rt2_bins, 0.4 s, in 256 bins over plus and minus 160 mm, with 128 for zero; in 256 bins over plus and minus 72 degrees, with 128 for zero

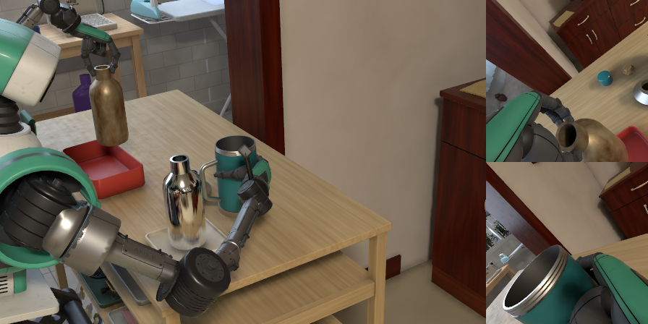R 601 116 114, -16 97 -21, 99 16 1, 96, tips 16 -10 123, 22 106 124, 5 101 127, -11 101 122, -28 99 105. L 408 473 321, 0 0 -100, -100 0 0, 34, tips 15 -22 124, 24 -71 125, 6 -71 125, -10 -43 56, -22 -42 51. Base. Camera -106 -1211 834, 43 79 -42, 86 -50 -6

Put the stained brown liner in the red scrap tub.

0 128 128 128 128 128 128 32 128 128 128 128 128 128 128 128 128 128 128 128 128 128 128 114 157 108 128 128 127 205 128 128 128 128 128 128 128 128 128 128 128 128 128 128 128 128 128 128
